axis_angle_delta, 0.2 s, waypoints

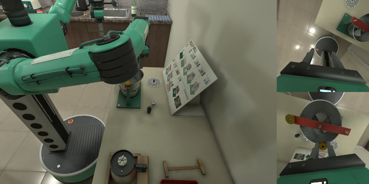R 552 -15 205, 0 0 -100, -24 97 0, 27. L 349 203 312, -1 -1 -100, 11 -99 1, 60. Base. Camera 450 -674 624, 11 72 -68, 99 -13 2

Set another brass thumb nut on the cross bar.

right position: -2.5 4.8 1.1; rotation: 0.00 0.00 1.00 13.5; gripper: 0.0
left position: 0.0 0.0 0.0
